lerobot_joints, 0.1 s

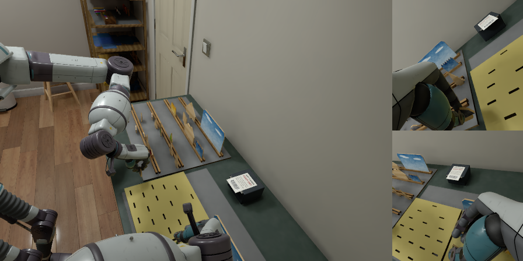R joints 133 49 -131 80 -33 55 172, 747 -277 229, -53 38 -75, 82 46 -34, 19, tips 21 38 153, 30 78 154, 6 78 154. L joints 99 31 -98 125 37 -115 114, 584 73 122, 3 21 -98, -88 -47 -13, 0, tips 21 -49 153, 24 -70 155, 9 -55 79. Torso joints 483. Base. Camera 685 -618 881, 13 77 -62, 99 -10 9
{"right_j1.pos": 132.7, "right_j2.pos": 49.3, "right_j3.pos": -131.4, "right_j4.pos": 79.9, "right_j5.pos": -32.8, "right_j6.pos": 55.3, "right_j7.pos": 172.1, "right_grip.pos": 16, "right_thumb_x.pos": 21.4, "right_thumb_y.pos": 38.1, "right_thumb_z.pos": 153.1, "right_index_x.pos": 29.7, "right_index_y.pos": 78.1, "right_index_z.pos": 154.4, "right_middle_x.pos": 6.0, "right_middle_y.pos": 77.9, "right_middle_z.pos": 154.3, "left_j1.pos": 98.7, "left_j2.pos": 31.2, "left_j3.pos": -98.0, "left_j4.pos": 124.8, "left_j5.pos": 37.5, "left_j6.pos": -115.5, "left_j7.pos": 114.2, "left_grip.pos": 0, "left_thumb_x.pos": 21.1, "left_thumb_y.pos": -49.0, "left_thumb_z.pos": 152.8, "left_index_x.pos": 24.4, "left_index_y.pos": -69.6, "left_index_z.pos": 154.5, "left_middle_x.pos": 8.7, "left_middle_y.pos": -55.0, "left_middle_z.pos": 79.1, "t1.pos": 483.1, "forward.pos": 0.0, "left.pos": 0.0, "turn_left.pos": 0.0}

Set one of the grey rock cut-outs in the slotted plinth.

{"right_j1.pos": 133.0, "right_j2.pos": 49.4, "right_j3.pos": -131.4, "right_j4.pos": 80.1, "right_j5.pos": -32.9, "right_j6.pos": 55.2, "right_j7.pos": 172.3, "right_grip.pos": 16, "right_thumb_x.pos": 21.5, "right_thumb_y.pos": 38.3, "right_thumb_z.pos": 153.7, "right_index_x.pos": 29.7, "right_index_y.pos": 77.8, "right_index_z.pos": 154.1, "right_middle_x.pos": 6.0, "right_middle_y.pos": 78.3, "right_middle_z.pos": 155.0, "left_j1.pos": 104.0, "left_j2.pos": 24.7, "left_j3.pos": -103.9, "left_j4.pos": 124.9, "left_j5.pos": 45.2, "left_j6.pos": -115.4, "left_j7.pos": 124.0, "left_grip.pos": 0, "left_thumb_x.pos": 22.2, "left_thumb_y.pos": -58.2, "left_thumb_z.pos": 149.6, "left_index_x.pos": 25.4, "left_index_y.pos": -61.7, "left_index_z.pos": 152.0, "left_middle_x.pos": 8.7, "left_middle_y.pos": -55.1, "left_middle_z.pos": 79.0, "t1.pos": 482.2, "forward.pos": -0.1, "left.pos": 0.1, "turn_left.pos": 0.0}
